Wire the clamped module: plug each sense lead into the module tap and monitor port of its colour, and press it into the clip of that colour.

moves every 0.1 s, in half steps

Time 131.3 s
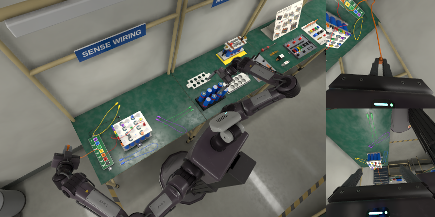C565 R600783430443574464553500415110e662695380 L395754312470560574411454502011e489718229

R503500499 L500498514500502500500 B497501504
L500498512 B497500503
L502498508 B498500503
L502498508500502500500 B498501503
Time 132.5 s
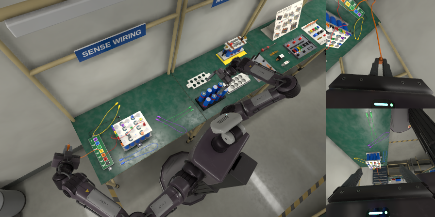C565 R599783429444574464554500416110e662695379 L395754312470560574411454502011e489717229

hold
hold
L506522499498498511500
L507552497496496521500
L509582494493496533500
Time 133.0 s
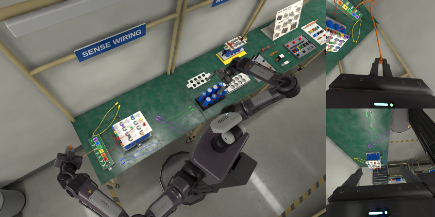C565 R599783429444574463554500416110e662695379 L396760312465559573415447501011e490720226

L512598493492494542500
L512588496492494538500
L509564497493496529500
L507552497495498523500e506558483
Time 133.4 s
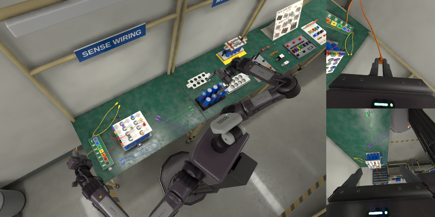C565 R599783429444574464554500416110e662695379 L397777311449552568430428502011e493736217

L510552499496498521500e508534488
L512562500494496527500e506506494
L514588497491494540500
L520614494488496545500
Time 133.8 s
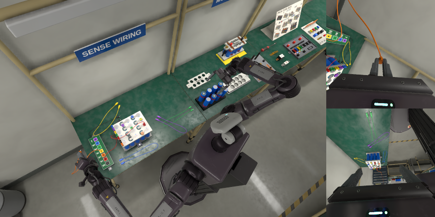C565 R599783429444574464554500416110e662695380 L399794312435541564450414505011e494741215

L525624495487500539500
L527610499484508521500
L530578505482518491500
L535546508481528464500
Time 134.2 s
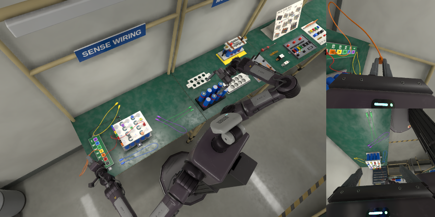C565 R599783429444574464554500416110e662695380 L404817312434540564463409518011e495757215

L538526508480532449500
L537516505483532446500
L536512504487532446500
L536510507490532449500
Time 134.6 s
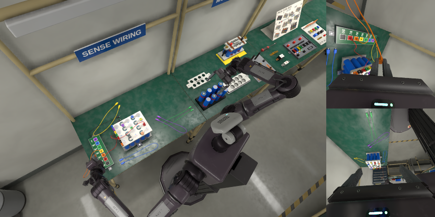C565 R599783429444574464554500416110e662695380 L412822313471566569439432540011e491764220

L554518520494530453500
L573528535494526461500
L587542546495516475500
L592552557
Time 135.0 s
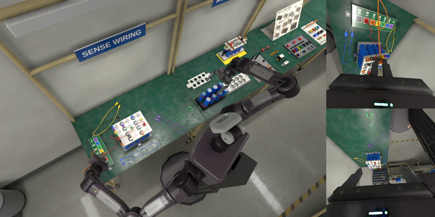C565 R599783429444574464554500416110e662695379 L425829320503573568431452554011e485772231

L586550558499502497500
L570540557
L559534560
L554532564
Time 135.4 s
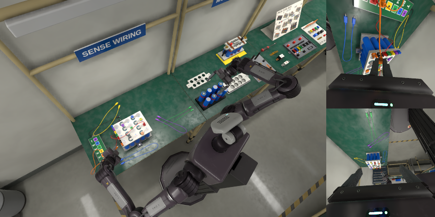C565 R599783429444574464554500416110e662695379 L440838332505573568431453555011e488778232

L547528559
L545528553
L538528544
L534530536
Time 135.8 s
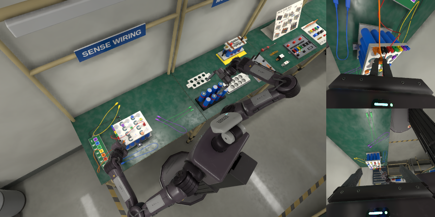C565 R599783429444574463554500416110e662695380 L451845346505573568431453555011e489785237

L542516534501500503500
L553494536501502506500
L551486528499512521500
L540490512497524538500
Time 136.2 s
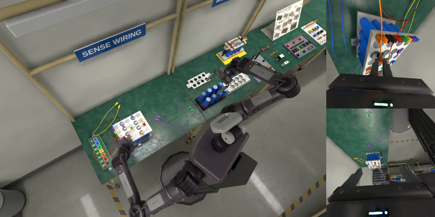C565 R599783429444574463554500416110e662695379 L461846354502574567437449558011e490788239

L532490499498532551500
L531490496499536557500
L530488498499538561500
L532490499497538560500
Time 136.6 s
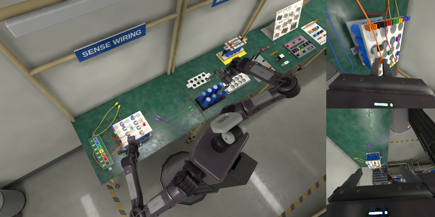C565 R599783429444574463554500416110e662695380 L468844354489573567480432570011e491785233

L532490499495536559500
L532490499494536561500
L532490499491536561500
L533490497487534561500
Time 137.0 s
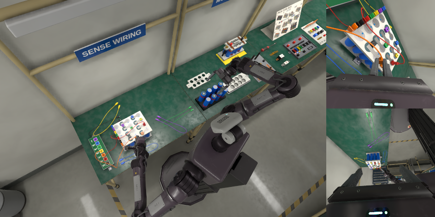C565 R599783429444574463554500416110e662695380 L475842354475568569530438573011e493783229

L533490497484534561500
L532492499481532562500
L529492500482530557500
L527490499485528552500
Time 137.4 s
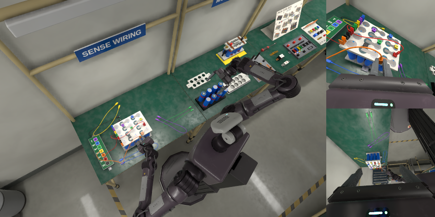C565 R599783429444574463554500416110e662695380 L481841354462563567568470567011e494785229

L524490499488524545500
L518494498489518538500
L513500499493514526500
L507508500496510517500
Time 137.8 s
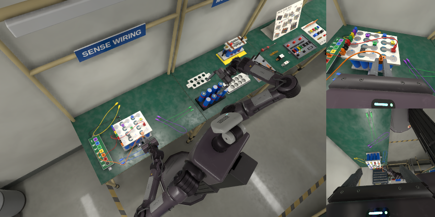C565 R599783429444574463554500416110e662695380 L486840354455557569582496557011e495788231

L503508499498504511500
L502504497
L502500497500500500500
hold
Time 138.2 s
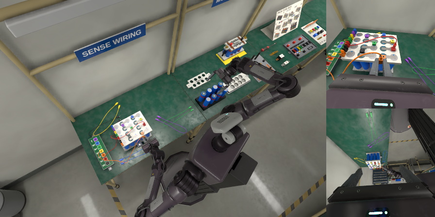C565 R599783429444574463554500416110e662695380 L486841354454556569583500555011e496789231

hold
hold
hold
hold
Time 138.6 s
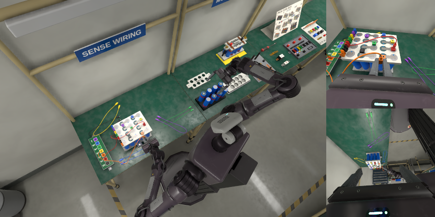C565 R599783429444574463554500416110e662695380 L486841354454556569583500555011e496789231

L499498497
hold
hold
hold
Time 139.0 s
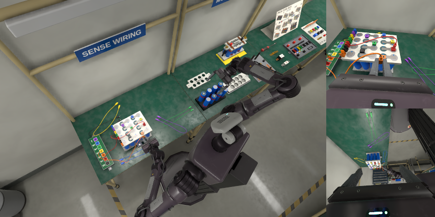C565 R599783429444574463554500416110e662695380 L486841354454556569583500555011e496789231

L496502517
L491504537
L490508541
L492512535
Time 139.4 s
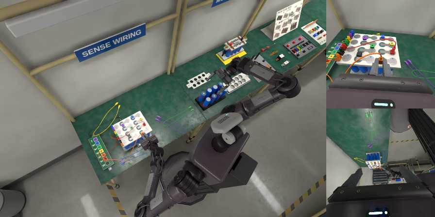C565 R599783429444574464554500416110e662695380 L484842360454556569583500555011e496793236

L492514523
L495516511
L498516503
L499514502
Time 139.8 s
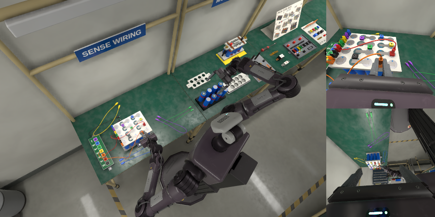C565 R599783429444574463554500416110e662695380 L483845364454556569583500555011e496796240

L500518500
L501524498
L501532498
L500536500
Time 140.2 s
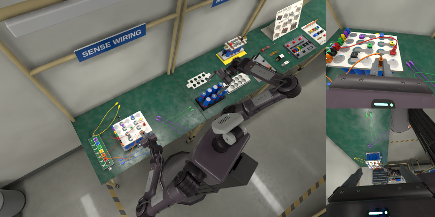C565 R600783429444574464554500416110e662695380 L483849365453555570583500556011e497797241

L501528498
hold
L501528498493502496500
hold
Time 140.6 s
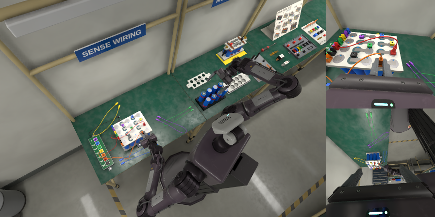C565 R600783429443574464554500416110e662695380 L483849365453553570583500556011e497798241

hold
L501512498
L502498497
L502496497
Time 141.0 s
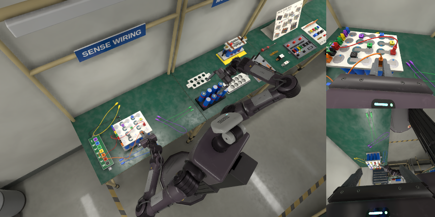C565 R599783429444574463554500416110e662695380 L483848365454556569583500555011e497797241

hold
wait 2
L502498497
L502502497500500500510
L502502497500500500507
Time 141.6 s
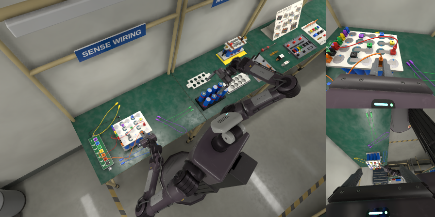C565 R599783429444574463554500416110e662695380 L483848365454556569583500555011e496797241

hold
hold
L502496494
L511478479499500502500
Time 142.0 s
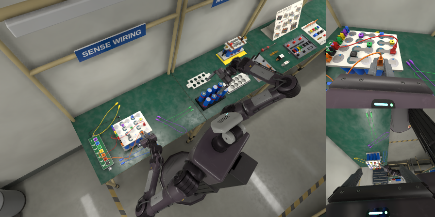C565 R599783429444574463554500416110e662695380 L483849364455556569583500555018e497797240

L519462460494504501500
L513458447481514507500
L499464442467524514500
L482482450458530518500
